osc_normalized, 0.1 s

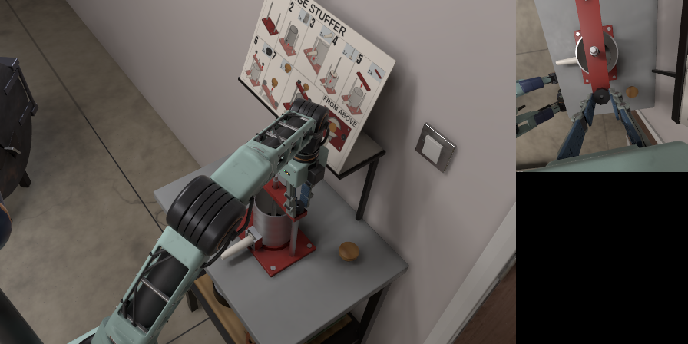R 558 151 244, 0 0 -100, 99 13 0, 32. Base. Camera 62 -400 1224, 37 53 -76, 83 -56 1

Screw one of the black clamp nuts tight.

[0.003, -0.004, 0.000, 0.000, -0.001, -0.352, 1.00, 0.000, 0.000, 0.000]
